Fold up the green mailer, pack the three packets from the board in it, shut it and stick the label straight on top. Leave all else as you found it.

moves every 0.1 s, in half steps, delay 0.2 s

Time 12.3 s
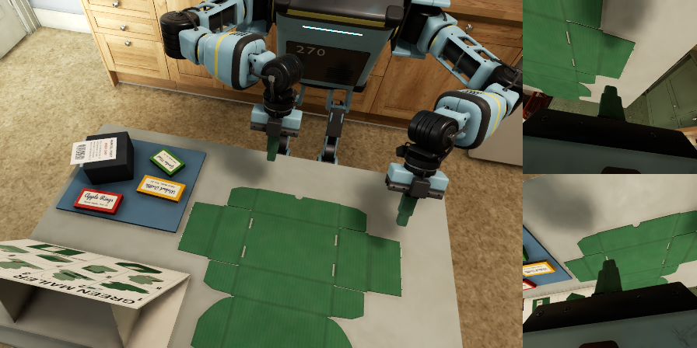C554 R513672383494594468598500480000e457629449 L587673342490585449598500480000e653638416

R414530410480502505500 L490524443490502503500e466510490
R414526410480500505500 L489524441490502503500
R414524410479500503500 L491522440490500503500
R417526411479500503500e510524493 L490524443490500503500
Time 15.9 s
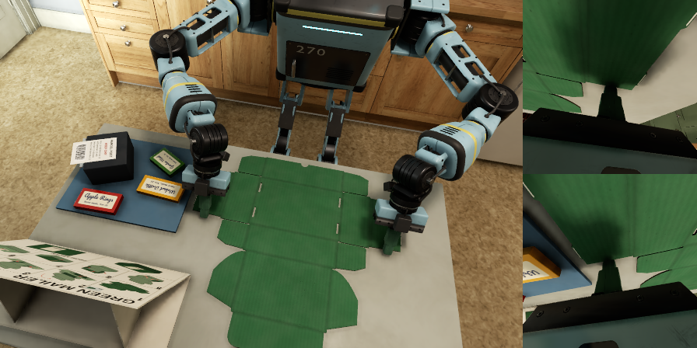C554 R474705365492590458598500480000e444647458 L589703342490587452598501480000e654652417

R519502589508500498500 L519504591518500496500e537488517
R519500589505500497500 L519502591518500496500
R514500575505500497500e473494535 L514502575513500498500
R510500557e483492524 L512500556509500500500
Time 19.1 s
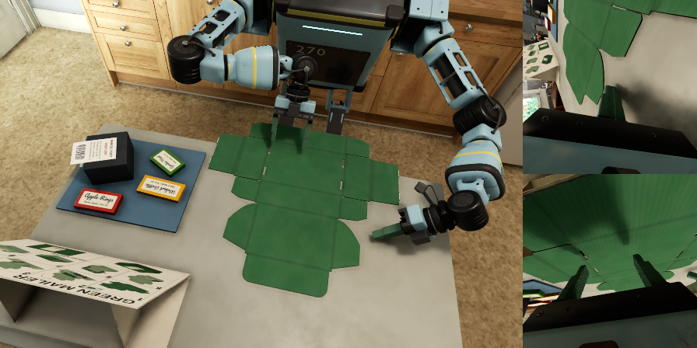C554 R532697422489584447598500479088e461646446 L582700349421561499561579500000e655665420

R501536502 L499502498
R500526500
R501522497
R498522496 L494500501501500502500
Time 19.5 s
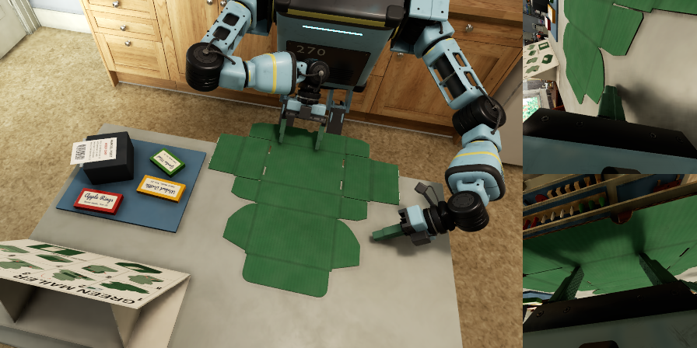C554 R539704425488582443598500479100e470647442 L581700348421561499561579500000e654665420

R496514497 L463498507501500506500
L433494513500500513500
L426488513501500520500
L434482514501500524500
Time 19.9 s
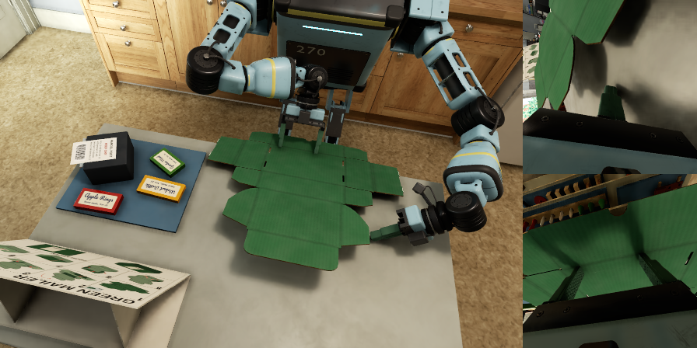C554 R539708425489582444598500480100e470649442 L578700349420560500560580500000e653666420

L444476514500500531500
L453472514500502536500e486528509
L461470512500502536500
R498498496 L465470510500502533500
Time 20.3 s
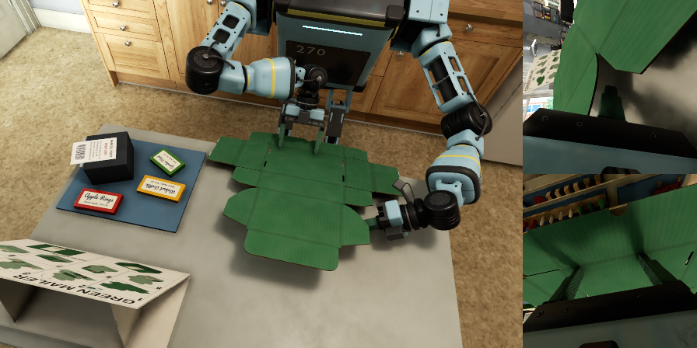C554 R539708425489582444598499480100e470649442 L563696352410544500544590500000e649672420

R495470485496500502500 L479484508501502520500
R491442467488500503500 L494494501499500507500
R483452442484500503500e482460504 L502498499
R478480422482500504500e481474507
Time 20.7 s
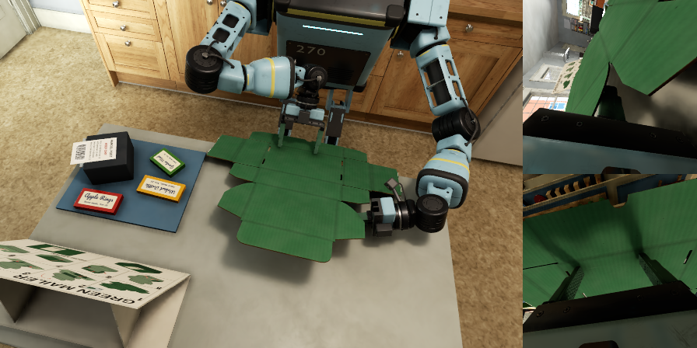C554 R538705423488581443598500480100e469648442 L556691354403523502523597500000e645677422

R479508434486500503500e487498506
R487528460492500502500
R494534478496500500500
R497530488 L501494502501502502500
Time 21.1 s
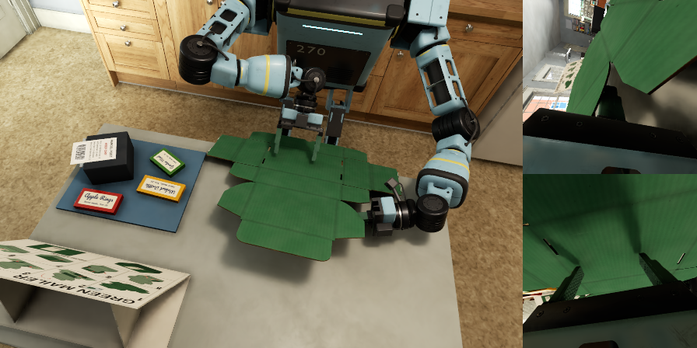C554 R534700409486573434598500480100e466642443 L556690354403522501522597500000e645677422

R496528491501502502500 L502476508501512511500
L503452521502520519500
L507438541503522521500
L511436559502522517500
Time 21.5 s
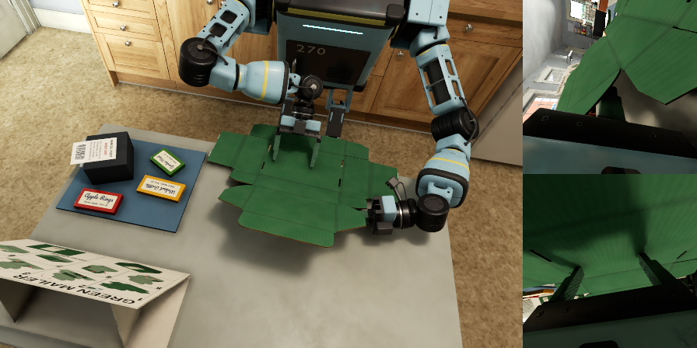C554 R534703407486571431598499480099e466645444 L557688356402519505519598499000e645677422

L515446573502514513500e555506522
L517458581502506508500
L520478588502504504500
L519494589
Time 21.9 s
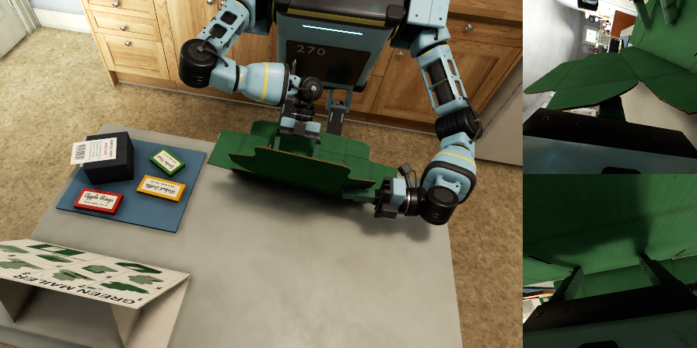C554 R534704407486572432598499480099e466646443 L559675368402507519506600498000e651678424

L519512589
L517524585e560514551
L514526565e544508541
L509520542
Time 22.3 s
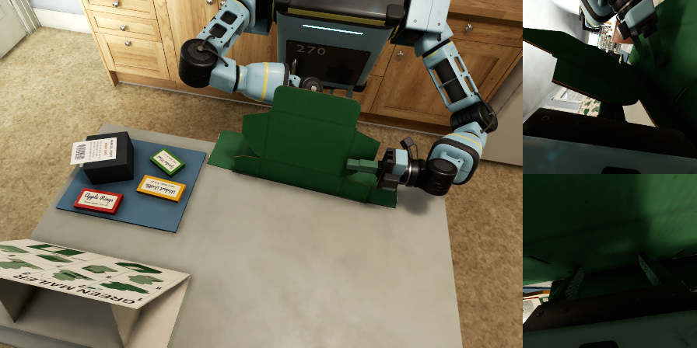C554 R534704407486571431598499480099e466645444 L563673385402505520505600499000e667682435

L503510521
L501506506
L495496485
L490488461501502497500
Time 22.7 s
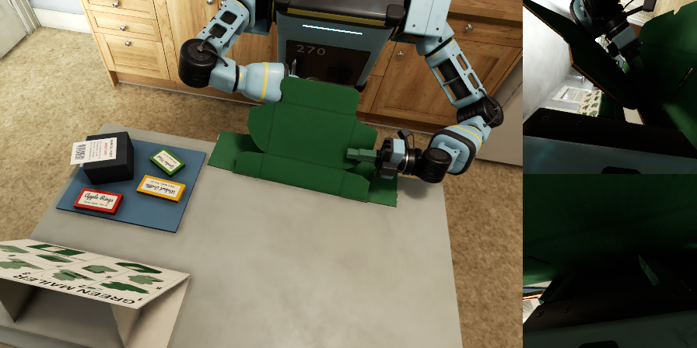C554 R534704406487571431598499480099e466645444 L566677398402505520505600499000e673683441

L485486427499500494500
L482486402497500490500
L483502397496500482500e437460435
L492522402496500473500e442452439
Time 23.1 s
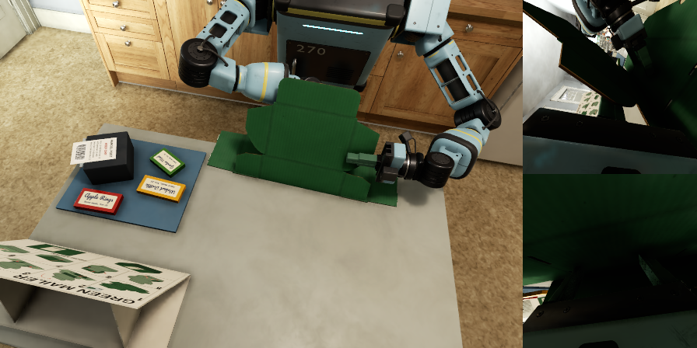C554 R534704406487571431598499481099e466645444 L564675390402507520507600499000e668682436

L509536418493500468500e453454454
L520546435492500466500e466458467
L527550449491500464500
L528550462494498465500
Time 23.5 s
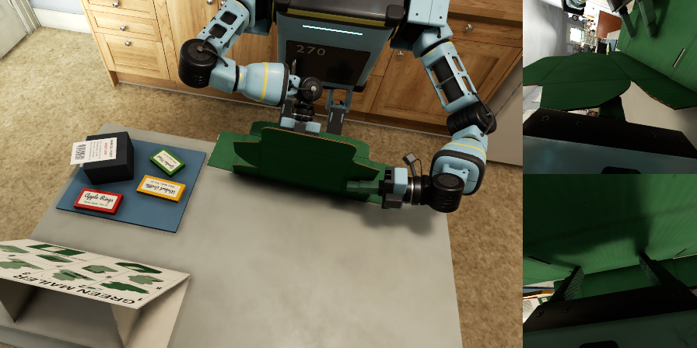C554 R534704406487571431598499481099e466645444 L563678370405525520524597495000e655673423

L519530475496498478500
hold
hold
hold
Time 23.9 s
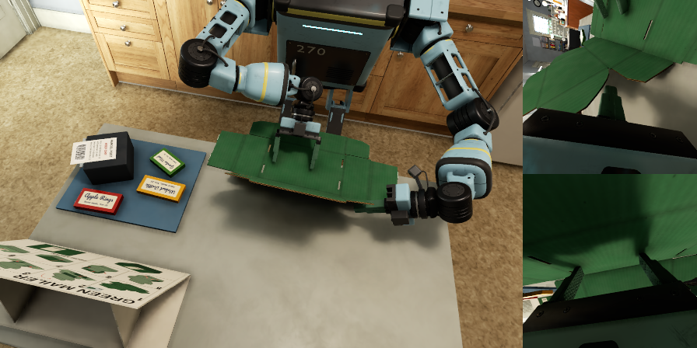C554 R534704406487571431598499480099e466645444 L568687362413545519545589491000e651667419

L499502498
hold
L498504496
hold
hold
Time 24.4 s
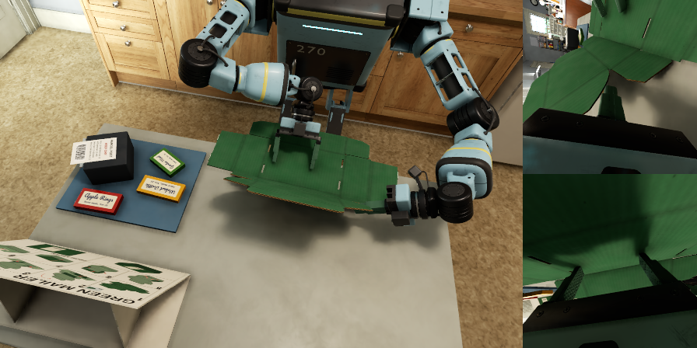C554 R534704406487571431598499480099e466645444 L568687361413547518546588490000e651666419

L499502498
hold
L502506499499500498500
L511526504494496487500
L521548507486492476500
L527558509483492470500
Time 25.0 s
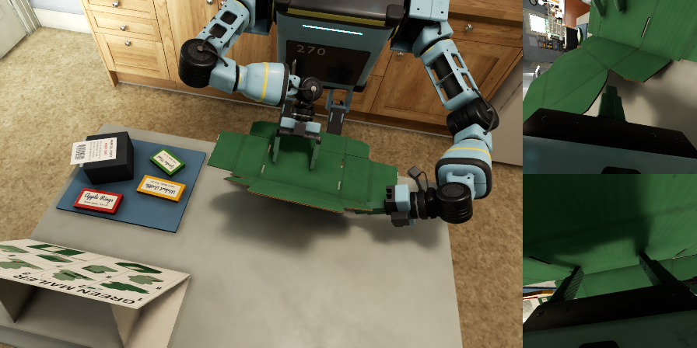C554 R534704406487571431598499480099e466645444 L568688361414549517547587490000e651667419

L526552512483492470500
L525518528487494473500
L523478547491498473500e548460512
L511462564493500472500e542450509
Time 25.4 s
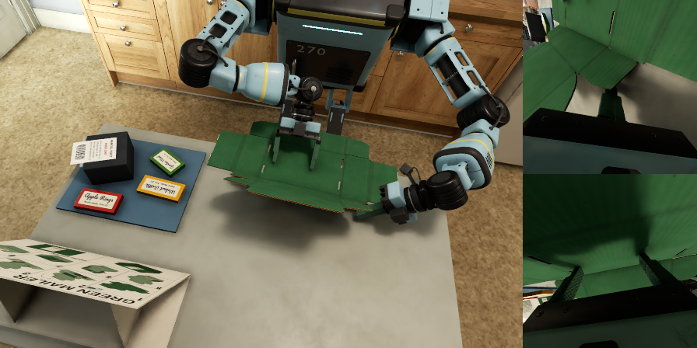C554 R534704406487571431598499480099e466645444 L574699364426567505566573483000e659666423

L497464572492500470500e526454503
L480478570493502468500e500462491
L463492560493502468500
L446506549492500466500
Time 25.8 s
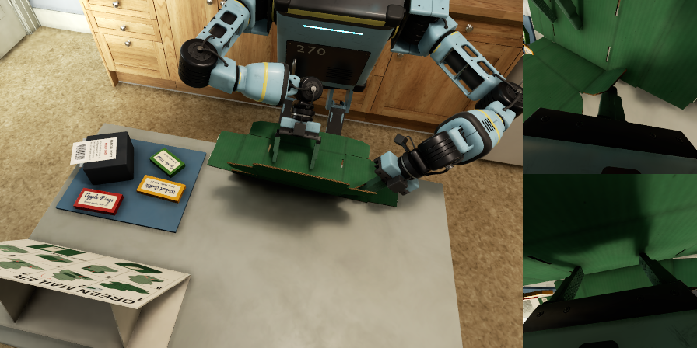C554 R534704406487571431598499480099e466646444 L575692379443582499580556480000e668657425

L437516535493500468500
L427526511497500479500
L425532487499500489500
L441532475
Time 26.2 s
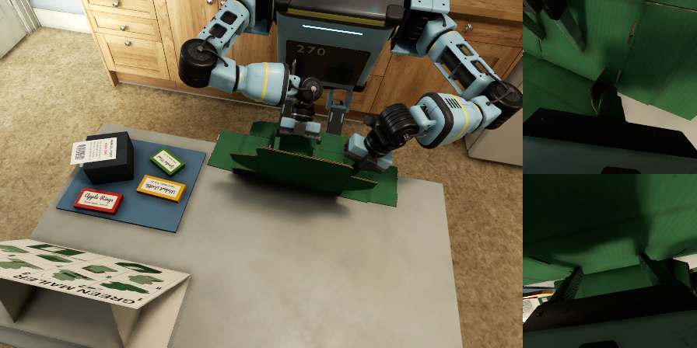C554 R534704406487571431598499480099e466646444 L563693388464593494591534477000e658652418

L465528473
L484518481
L495506494e497494499
L508492507
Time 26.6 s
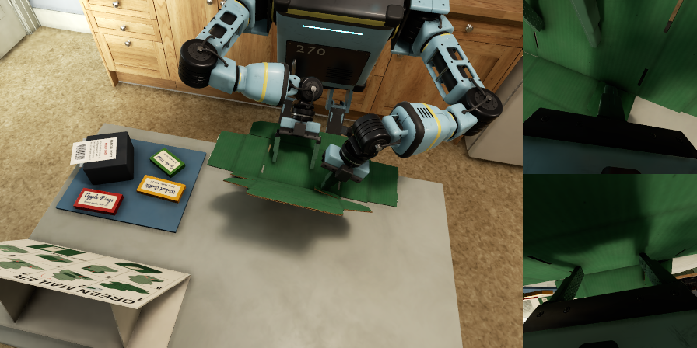C554 R534704406487571431598499480099e466646443 L553699384467594494592531477000e643654414

L524482517
L552476524502500504500
L576470519502500508500
L576464492505500515500
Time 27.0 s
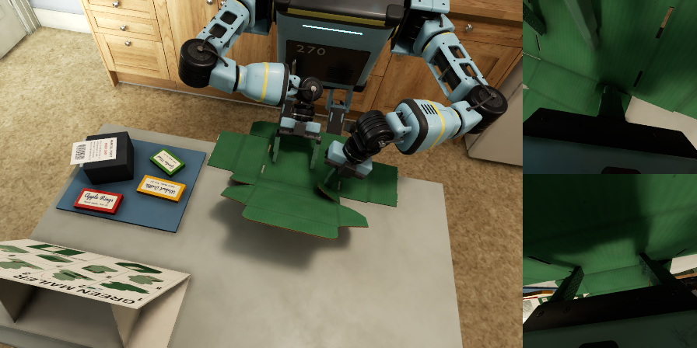C554 R534704406487571431598499480099e466645444 L556697387466594494592532477000e646652414

L558456463505500520500
L527440447504500513500
R497516499504502500500 L504430454504502505500
R497518499517502498500 L513460514508504503500e513480505
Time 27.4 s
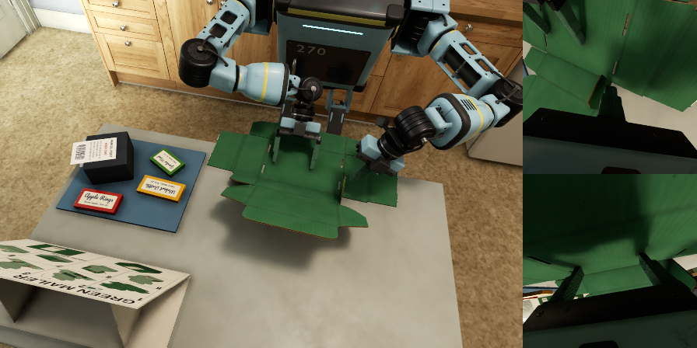C554 R534704406487571431598499480099e466645444 L571688383456590496588543478000e662651420

R497518499529502495500 L537500580513506505500e557500530
R496520500535502494500 L551518609516508506500e575512546
R496520502537502493500 L552520612517508507500
R497520504537502493500 L558530601516506519500
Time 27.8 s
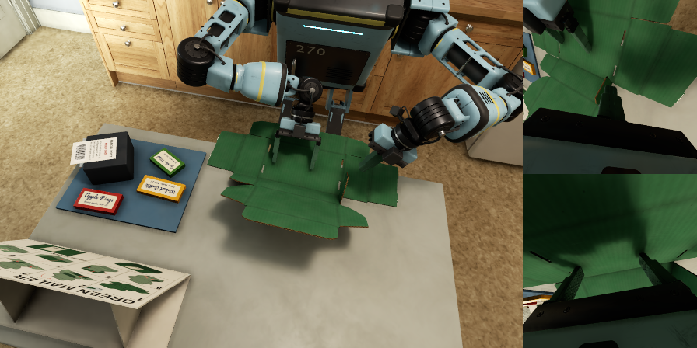C554 R534704406488580441598499480099e464645444 L576681391453588504586547478000e666648422

R497520504535502494500e498500501 L569542591515502531500
R498520505535502494500 L574546584512500539500
R498522505535502494500 L574548580512500543500
R499522507537502493500 L564556573512502543500
